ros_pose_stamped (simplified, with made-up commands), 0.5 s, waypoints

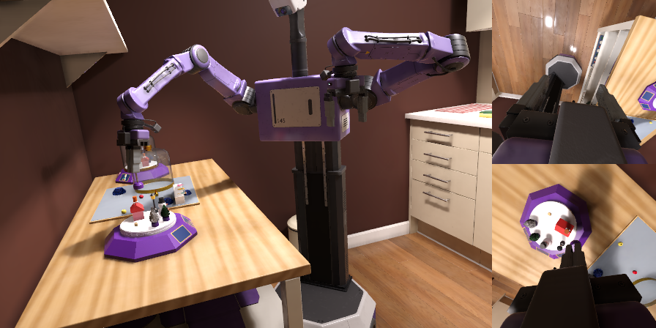R 640 -355 209, 22 0 -98, -1 -100 0, 4. L 361 249 303, 0 0 -100, 71 -71 0, 94. Base. Camera 1391 497 459, -84 -49 -24, -48 87 -10
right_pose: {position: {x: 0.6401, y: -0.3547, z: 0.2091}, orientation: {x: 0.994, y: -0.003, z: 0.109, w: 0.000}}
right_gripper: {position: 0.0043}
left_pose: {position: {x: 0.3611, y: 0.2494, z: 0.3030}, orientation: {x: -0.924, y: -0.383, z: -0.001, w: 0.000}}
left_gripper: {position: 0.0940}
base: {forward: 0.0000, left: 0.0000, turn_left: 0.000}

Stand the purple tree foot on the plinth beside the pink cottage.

right_pose: {position: {x: 0.7276, y: -0.2909, z: 0.1740}, orientation: {x: 0.994, y: -0.003, z: 0.113, w: -0.001}}
right_gripper: {position: 0.0000}
left_pose: {position: {x: 0.3613, y: 0.2494, z: 0.3029}, orientation: {x: -0.924, y: -0.383, z: 0.000, w: 0.000}}
